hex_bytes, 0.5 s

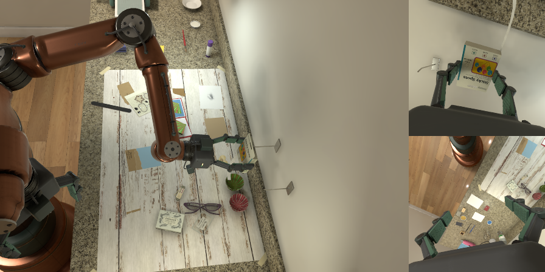R -238 711 242, 0 100 0, 61 0 79, 138. L 244 934 575, 98 18 13, -13 0 99, 86. Camera 1197, 10 82 56, 99 -12 0

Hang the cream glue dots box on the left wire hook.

80080080080080080000083A8029238008008006C6
